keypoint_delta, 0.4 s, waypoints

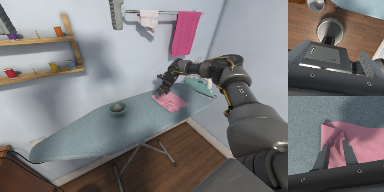R 114 486 675, -28 93 25, 69 1 73, 30. L -93 1 163, 0 100 0, 88 0 48, 110. Camera 1391, 0 58 81, 100 0 0

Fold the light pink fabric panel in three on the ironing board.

R500500500521500522480499479 L500500500
